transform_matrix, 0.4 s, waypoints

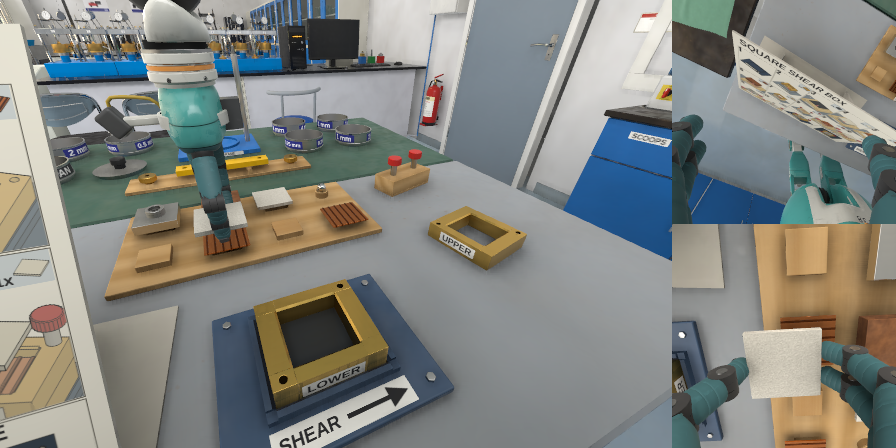R 489 -184 75, 0 0 -100, 92 -39 0, 55, tips 0 -36 145, 12 36 147, -12 36 146. L 504 205 425, 0 0 -100, 0 -100 0, 126, tips 0 75 145, 12 -74 147, -12 -74 147. Base. Head -46 33. Camera 170 -64 259, 58 -60 -54, -72 -70 0
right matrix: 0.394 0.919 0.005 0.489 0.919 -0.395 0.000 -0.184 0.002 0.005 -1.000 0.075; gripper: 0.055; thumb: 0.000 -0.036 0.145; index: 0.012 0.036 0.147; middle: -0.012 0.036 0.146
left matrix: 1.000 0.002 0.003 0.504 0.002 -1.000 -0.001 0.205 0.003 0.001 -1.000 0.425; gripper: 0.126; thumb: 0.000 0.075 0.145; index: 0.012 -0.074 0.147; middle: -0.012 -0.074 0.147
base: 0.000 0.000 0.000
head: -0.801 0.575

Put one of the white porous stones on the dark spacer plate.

right matrix: 0.394 0.919 -0.001 0.353 0.919 -0.394 -0.001 -0.182 -0.001 -0.001 -1.000 0.073; gripper: 0.040; thumb: 0.000 -0.025 0.144; index: 0.012 0.027 0.146; middle: -0.012 0.027 0.145
left matrix: 1.000 0.002 0.003 0.504 0.002 -1.000 -0.001 0.206 0.003 0.001 -1.000 0.425
